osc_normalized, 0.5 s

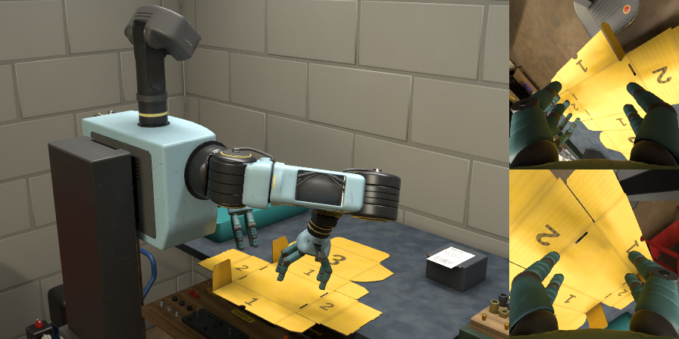R 388 -118 925, -15 28 -95, -78 56 28, 94, tips 19 -55 131, 19 55 131, -19 55 131, -19 -55 131. L 350 45 975, -12 -40 -91, 55 74 -39, 89, tips 18 53 131, 19 -53 131, -19 -53 131, -19 54 131. Base. Camera -670 -1120 1669, 64 71 -30, 74 -67 -1

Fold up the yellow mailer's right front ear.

[-0.135, -0.206, 0.080, 0.171, 0.179, -0.502, -0.67, 0.000, 0.000, 0.000, 0.000, 0.000, 0.000, 0.000, 0.000, 0.000, 0.000, 0.000, 0.000, 0.140, -0.032, -0.147, 0.185, -0.175, -0.523, -0.61, 0.000, 0.000, 0.000, 0.000, 0.000, 0.000, 0.000, 0.000, 0.000, 0.000, 0.000, 0.000, 0.000, 0.000, 0.000]
